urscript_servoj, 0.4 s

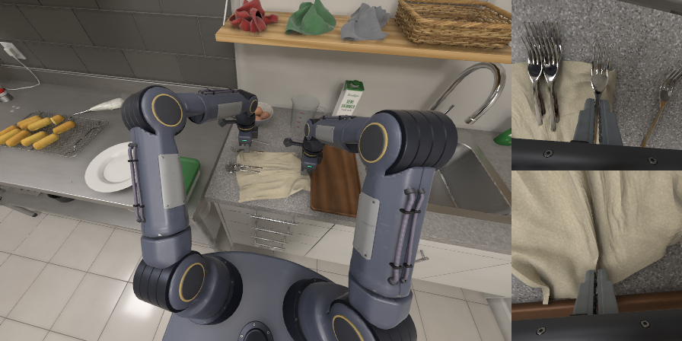R joints -30 48 -22 86 -4 53 106, 519 -89 22, 0 0 -100, 100 0 0, 2. L joints -2 47 10 75 -30 66 -59, 570 157 52, 0 0 -100, 99 12 0, 5. Torso joints 541. Base. Head 11 54. Camera 45 15 636, 58 12 -81, 20 -98 0
servoj([-0.5220, 0.8460, -0.3884, 1.5048, -0.0631, 0.9178, 1.8531]) # right
rq_move(250) # right
servoj([-0.0376, 0.8160, 0.1818, 1.3011, -0.5254, 1.1479, -1.0359]) # left
rq_move(244) # left
set_torso([0.541])
set_base([0.000, 0.000, 0.0000])
set_head([0.1986, 0.9366])

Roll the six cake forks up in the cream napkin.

servoj([-0.5226, 0.8449, -0.3886, 1.5063, -0.0633, 0.9179, 1.8535]) # right
rq_move(255) # right
servoj([-0.0654, 1.1218, 0.1939, 0.7271, -0.5283, 1.3821, -1.2459]) # left
rq_move(250) # left
set_base([0.000, 0.000, 0.0002])
